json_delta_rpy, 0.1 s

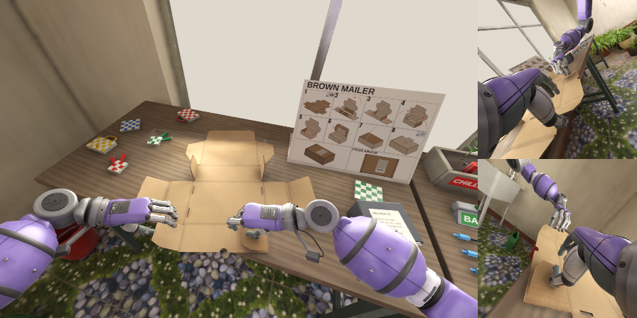R 390 -7 20, 9 45 -89, 17 87 46, 14, tips 17 26 105, 18 68 108, 6 44 74, -10 40 66. L 394 203 43, 8 -46 -88, -14 87 -47, 55, tips 15 -12 124, 21 -81 125, 4 -82 125, -12 -83 122. Base. Head -1 45. Camera 162 0 530, 71 -1 -71, -1 -100 0

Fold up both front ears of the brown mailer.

{"right": {"grip": 0.23}, "left": {"position": {"x": 0.3, "y": -4.9, "z": 5.6}, "grip": 0.58}}
